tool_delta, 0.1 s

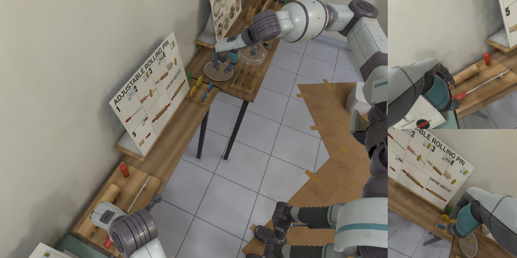R 160 710 783, 0 100 0, -91 0 42, 5, tips 21 39 152, 24 75 154, 8 55 92. L -195 826 182, 1 100 0, 91 -1 -42, 45, tips 21 -26 153, 30 -91 155, 6 -91 154. Base. Camera 1804, 5 83 55, 100 -6 0

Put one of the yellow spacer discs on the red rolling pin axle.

R461514525500500500507t499496501i499505501m500500501 L493482536501500500499t500500500i500500500m500501500 B500500500
